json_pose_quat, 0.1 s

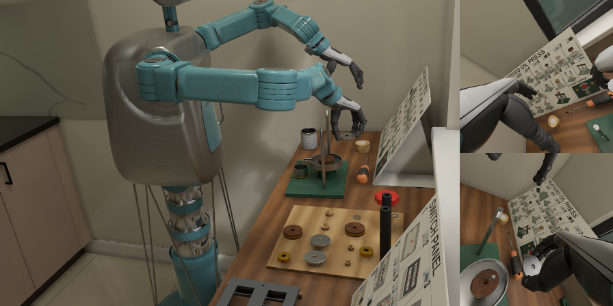R 536 -9 165, 0 -1 -100, 90 44 -1, 43, tips 15 18 124, 24 75 125, 7 76 126. L 543 166 262, 0 0 -100, -100 -8 0, 96, tips 15 12 123, 24 -105 124, 6 -106 125. Base. Camera 380 -1303 680, -14 91 -39, 99 10 -12
{"right": {"position": [0.536, -0.009, 0.165], "rotation": [0.000, -0.527, -0.850, 0.003], "gripper": 0.043, "thumb": [0.015, 0.018, 0.124], "index": [0.024, 0.075, 0.125], "middle": [0.007, 0.076, 0.126]}, "left": {"position": [0.543, 0.166, 0.262], "rotation": [0.000, 0.734, -0.679, 0.001], "gripper": 0.096, "thumb": [0.015, 0.012, 0.123], "index": [0.024, -0.105, 0.124], "middle": [0.006, -0.106, 0.125]}, "base": [0.000, 0.000, 0.000]}

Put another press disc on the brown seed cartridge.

{"right": {"position": [0.494, 0.007, 0.166], "rotation": [-0.001, -0.531, -0.847, -0.001], "gripper": 0.028, "thumb": [0.016, 0.030, 0.122], "index": [0.023, 0.069, 0.124], "middle": [0.006, 0.069, 0.124]}}
